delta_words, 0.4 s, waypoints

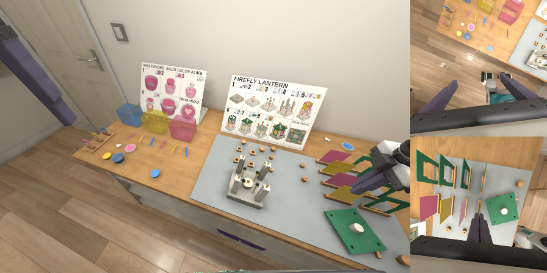R 490 438 187, 1 100 0, -33 0 -94, 1. L -300 140 169, 0 100 0, 98 0 22, 128. Base. Camera 543, 0 72 70, 100 0 0

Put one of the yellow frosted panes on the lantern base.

R left 20 up 52 away 3 cw 1 close 1 L tipaway 0 B500500500
